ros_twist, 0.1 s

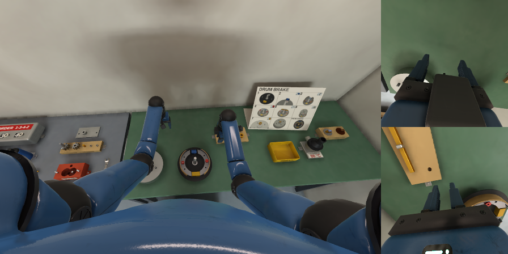R 523 -149 960, -1 1 -100, -99 -13 1, 27. L 581 209 967, 0 0 -100, 21 -98 0, 74. Base. Camera 100 4 1747, 53 3 -85, 6 -100 0

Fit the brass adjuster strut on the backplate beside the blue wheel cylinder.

right_twist: {linear: {x: 0.188, y: -0.109, z: -0.048}, angular: {x: -0.02, y: -0.01, z: -0.04}}
right_gripper: {position: 0.027}
left_twist: {linear: {x: 0.000, y: 0.000, z: 0.000}, angular: {x: 0.00, y: 0.00, z: 0.00}}
left_gripper: {position: 0.074}
cmd_vel: {linear: {x: 0.000, y: 0.000}, angular: {z: 0.00}}
